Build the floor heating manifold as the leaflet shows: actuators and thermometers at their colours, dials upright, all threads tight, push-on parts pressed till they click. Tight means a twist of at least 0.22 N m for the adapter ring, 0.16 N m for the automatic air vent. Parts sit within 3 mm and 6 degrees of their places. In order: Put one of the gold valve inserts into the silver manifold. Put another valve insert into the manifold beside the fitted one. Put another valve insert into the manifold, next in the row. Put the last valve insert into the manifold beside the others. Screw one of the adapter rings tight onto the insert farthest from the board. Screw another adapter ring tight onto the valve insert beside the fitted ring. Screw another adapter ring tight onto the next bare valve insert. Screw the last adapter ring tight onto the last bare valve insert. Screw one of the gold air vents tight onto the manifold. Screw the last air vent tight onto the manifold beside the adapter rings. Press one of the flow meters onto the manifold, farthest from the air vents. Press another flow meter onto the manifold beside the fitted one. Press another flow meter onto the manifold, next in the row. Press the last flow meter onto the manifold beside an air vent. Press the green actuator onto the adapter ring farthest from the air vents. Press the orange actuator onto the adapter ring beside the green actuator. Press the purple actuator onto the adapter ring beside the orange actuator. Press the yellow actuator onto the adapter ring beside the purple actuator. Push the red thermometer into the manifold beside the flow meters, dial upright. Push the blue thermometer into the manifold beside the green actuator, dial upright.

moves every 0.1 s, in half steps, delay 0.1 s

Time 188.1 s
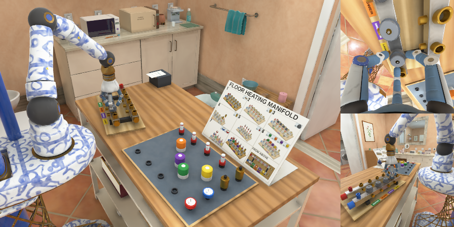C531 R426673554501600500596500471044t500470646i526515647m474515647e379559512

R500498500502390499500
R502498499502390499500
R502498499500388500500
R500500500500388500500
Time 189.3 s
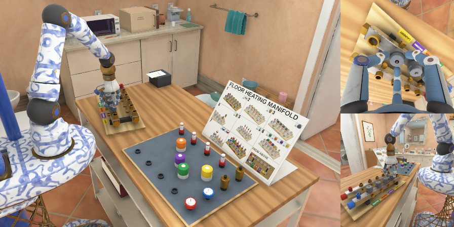C531 R426674554500600500444500583039t500473646i524514647m475514647e396554504

R499502498500458500500t500505500i496498500m504498500
R498502501500488500500i496498500m504498500
R500500500t500502500i495498500m504498500
Rt500499500i499500500m504498500
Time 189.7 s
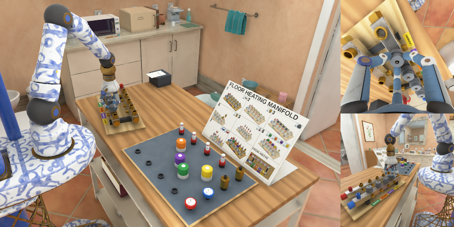C531 R426674554500600500422500563031t500477647i520512647m480512647e398554503

R500502500t500504499i495497498m504498498
R500502500500526500500t500507497i492495496m507496496
R500502500500568500500m506496497
R500502500500600500500t500508497i491496496m507495497
R500502500498612501500i490496496m508494497
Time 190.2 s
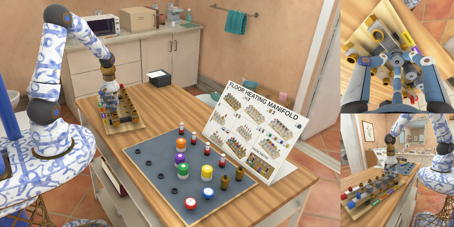C531 R426674554500600500438500579028t500477646i520510647m482511646e397554503

R500502500498614501500t500509497i489495496m509494496e473506514
R500504500498614501500t500510496i489494495m510493495
R499504498500612500500i488494495m511492495
R499504498500614500500t500511495i487493494m512492494e471506515
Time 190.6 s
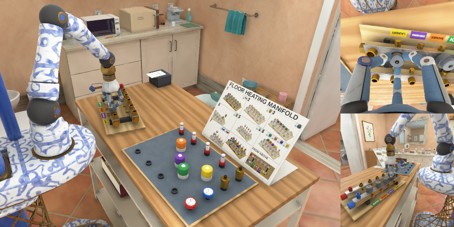C531 R426674554500600500515500599027t500478646i518510646m482511646e392555506

R500504500499614503500
R498504501499614503500t500513495i485492493m513490493
R498504501498614501500i484492492m514490493
R498504501498612501500t500515494i483491491m515489492e465514520
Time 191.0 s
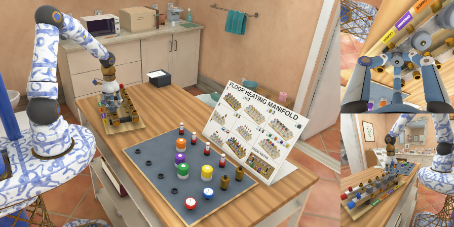C531 R427674554500600501583500555026t500478646i518510646m482511646e387556509

R498506501498612501500t500515493i482490490m516489491
R498506501499614503500t500516493i481490490m517488491
R498506501499614503500i480489489m518487490
R498506501498614501500e463522522
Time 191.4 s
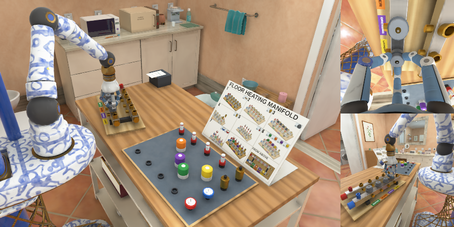C531 R427674554500600500597500476026t500478646i518510646m482511646e380559512

R498506501498612501500
R498508501500614500500
R500508500501614502500e462528525
R500508500499612503500
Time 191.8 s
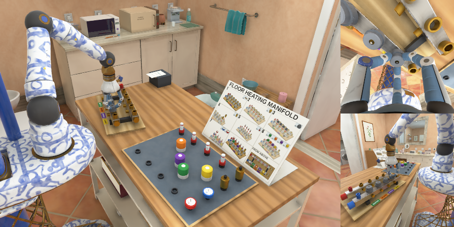C531 R426674554501600500548500412026t500478646i518510646m482511646e372563516

R500508500499614503500
R500508500498614501500
R500508500498614501500
R501508502500614500500e467540525
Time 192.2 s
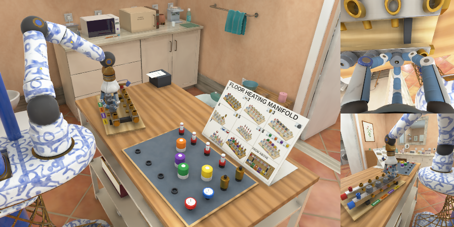C531 R426674554500600500468500405026t500478646i518510646m482510646e365569521

R500508500500588500500e474534521
R500508500500544500500
hold
hold
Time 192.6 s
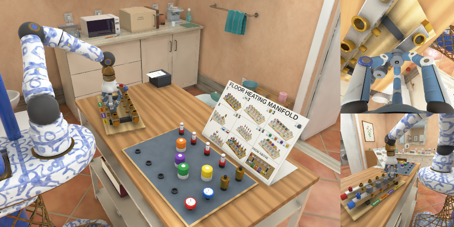C531 R426673554500600500420500440026t500478646i518510646m482510646e360574524

Rt500513494i485492493m514490493
Rt500504498i495497498m505497498
Rt500499500i501500500m499500500
Rt500499500i501501500m499501500
Rt500498500i502501500m498501500
Rt500498500i503501501m498501500
Rt500494500i506503501m495503500
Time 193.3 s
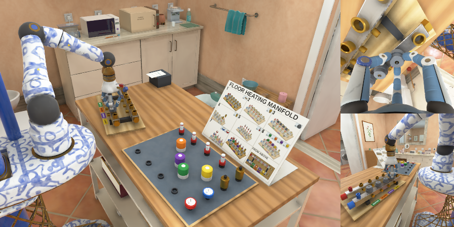C531 R426674554500600500419500441030t500476646i519511645m480512646e360575524

Rt500493501i507504502m494504501
Rt500493500i507505501m493504501
Rt500498500i503503501m497502501
Ri501501500m500500501
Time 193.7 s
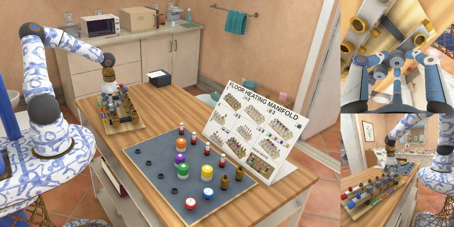C531 R426674554500600500419500441045t500469647i526515647m474515646e360575524

Ri499499500m501499500
R500498500500494500500t500501500
R500496500500456500500
R500496500500416500500
R502496499502398499500
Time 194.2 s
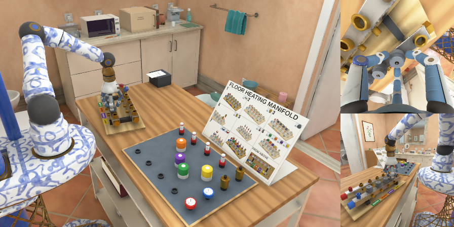C531 R426674554500600500428500431043t500470646i526515647m474515647e361573524

R500496500502394499500
R500496500502392499500e531472480
R500496500500392500500
R500498500500394500500
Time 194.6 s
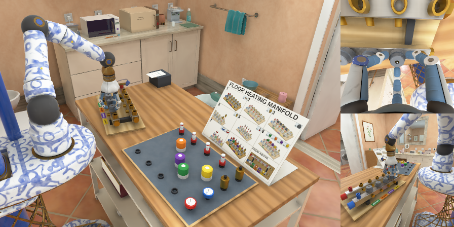C531 R426674554500600500497500400043t500470646i526515647m474515647e367566519

R500498500502394499500
R500498500502392499500
R500498500502394499500
R500500500500394500500e530484484
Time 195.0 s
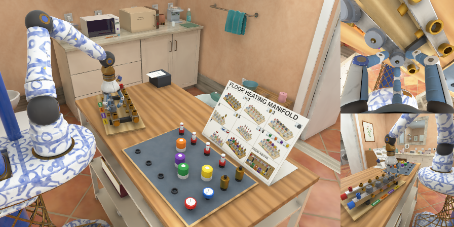C531 R426673554501600500569500427043t500470646i526515647m474515647e375561515

R500500500500394500500
R500498500500394500500
R500498500503394501500
R500498500503392501500
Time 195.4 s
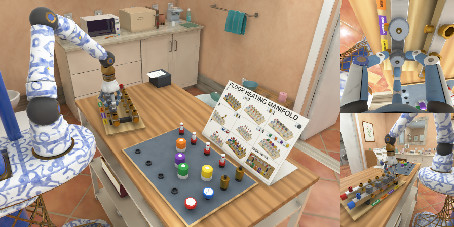C531 R426674554501600500600499497043t500470646i526515647m474515647e381558511

R500500500500394500500e524492489
R500498500500394500500
R500500500500394500500
R502498499502394499500
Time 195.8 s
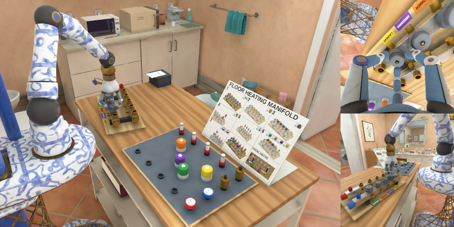C531 R426674554500600500572500569043t500470646i526515647m474515647e387556508

R500498500502394499500
R500500500502394499500
R500500500500394500500e517498494
R500498500500394500500
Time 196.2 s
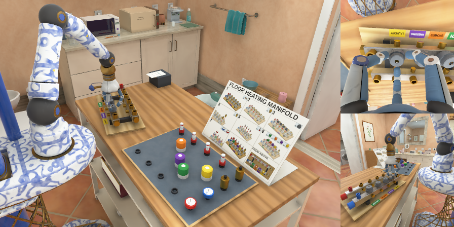C531 R426674554500600501501499600043t500470646i526515647m474515647e393554505

R500498500502394499500
R502500499502394499500
R499500498499394498500
R500500500499392498500
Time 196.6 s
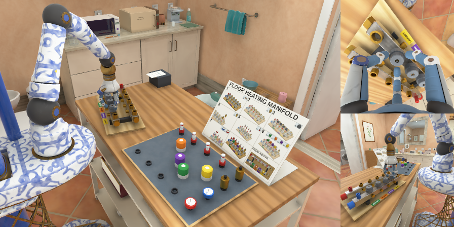C531 R426674554500600501430500572043t500470646i526515647m474515647e397554503

R500502500502392499500t500502500i497499500m502499500
R500504500502394499500t500504500i495497500m504498500
R500502500500402500500t500504500m504498500e516502496
R500502500500438500500t500504500i495497500m504498500
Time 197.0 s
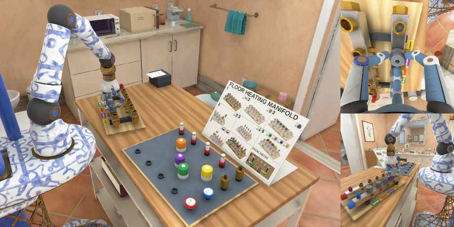C531 R426674554500600500400500500039t500472646i524514647m476514647e402554501

R500502500500476500500t500504500i495497500m504498500
Rt500504500i499500500m504498500
Rt500504500m504498500
Rt500502499i495497498m503498499
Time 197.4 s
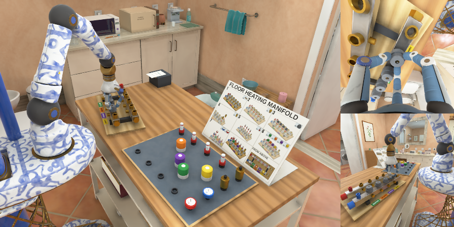C531 R426674554500600500404500472031t500477647i520512647m480512647e403554501

R500502500500508500500t500505498i490493496m507495497
R500502500500546500500t500506497i488492495m508495496
R500502500500588500500t500508497i488492495m510494495
R500502500500610500500t500509497i488494495m510493495
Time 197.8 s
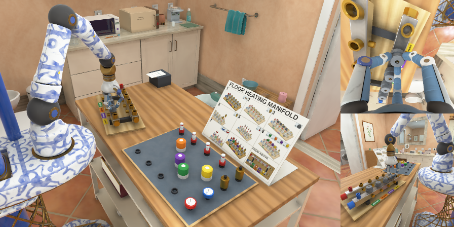C531 R426674554500600500400500494028t500478646i519510646m481511646e403554501

R500502500500614500500i487494495m511493495
R500502500500614500500t500510496i485494494m512492494
R500504500500614500500t500511495i484493493m513491493e471504515
R500504500498614501500t500512495i483493493m514491493
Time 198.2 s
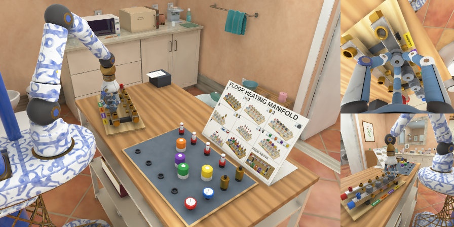C531 R426674554500600500428500569027t500478646i519510646m482511646e399554503

R500504500498614501500i482492492m515490492
R500504500500614500500t500513494i481492491m516489491
R500504500500614500500t500514494i480491490m517489491
R500504500498614501500t500515493i479491489m518489490e470508518
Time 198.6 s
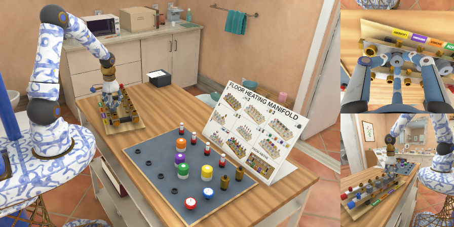C531 R426674554500600501503499600027t500478646i518510646m482510646e393555505

R500504500498612501500t500516493i478491489m519488490
R499504498498614501500
R499504498498614501500
R498506501498614501500e467514521
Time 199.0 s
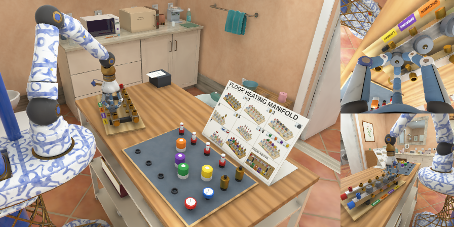C531 R427674554500600500575499566027t500478646i518510647m482511646e388556508

R498506501498614501500
R498506501498614501500
R500506500499614503500
R500506500499614503500e463520522
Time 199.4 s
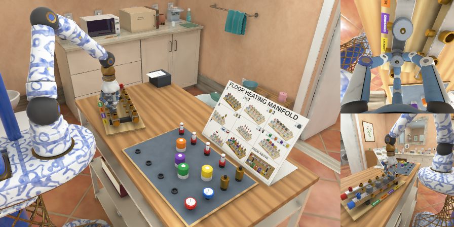C531 R427674554501600500599499489027t500478646i518510646m481511646e381558511

R498506501499614503500
R498508501498614501500
R498508501498614501500
R498508501499614503500e464528524
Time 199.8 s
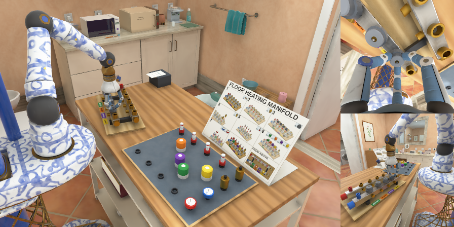C531 R427674554501600500559499419026t500479646i518509646m482511646e374562516

R500508500501606502500i477493489m518485489e466530523
R500508500501568502500
Ri474498489m515481489
R500508500501508502500i473499489m514479489
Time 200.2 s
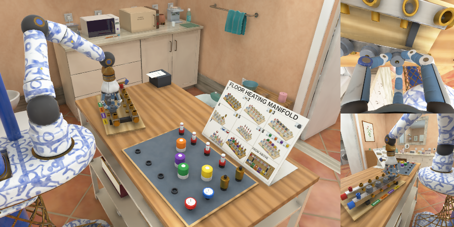C531 R426674554501600500504500400027t500478646i521506646m484515646e367567519

hold
Ri473501489m513478489
Rt500512495i479497492m513485492
Rt500504498i493500498m504494498
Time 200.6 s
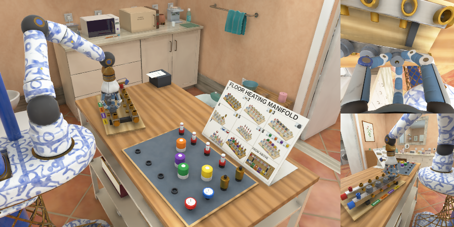C531 R426674554501600500503500400027t500478646i520506646m484515646e367567519

Rt500499500i501500500m500501500
Rt500499500i501501500m499501500
Rt500498500i502501500m498501500
Rt500498500i503502501m497501500
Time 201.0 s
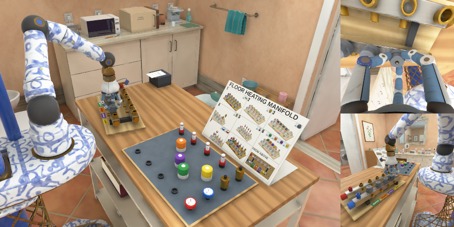C531 R426674554501600501502501400029t500477646i521506646m484516646e367567519

Rt500494500i506505501m494502501
Rt500492500i507508501m491501501
Rt500493500i506509501m490500501
Rt500498500i501505500m494499500
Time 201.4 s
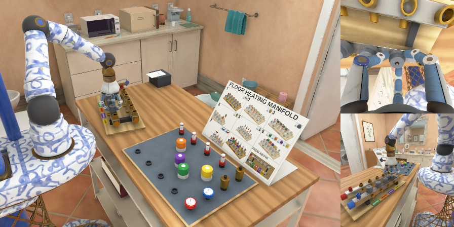C531 R426675554500600501502501400043t500470646i527512647m477517646e367567520

Rt500501500m498499500
Ri498500500m501499500
Rm501499500
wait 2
R505482496500496500500
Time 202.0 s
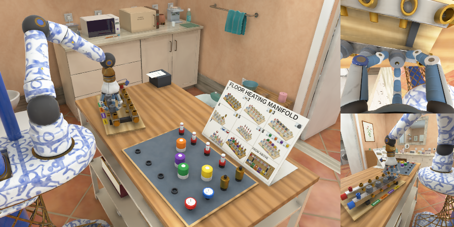C531 R426675554500600501502501400045t500470646i526515647m474515647e367567520

R513466489500490500500t500499500m499500500
R536466471500474500500i501500500
R560476454500456500500
R576484442500446500500
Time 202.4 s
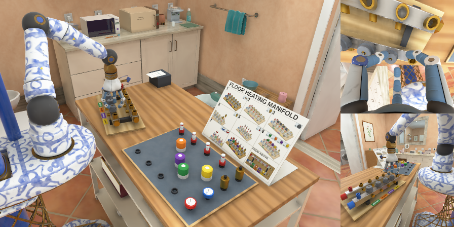C531 R431669549500600501515501401046t500469646i527515647m473515647e370564516

R582488435499442498500
R584494432499442498500
R584496434501440497500
R584496434502440499500
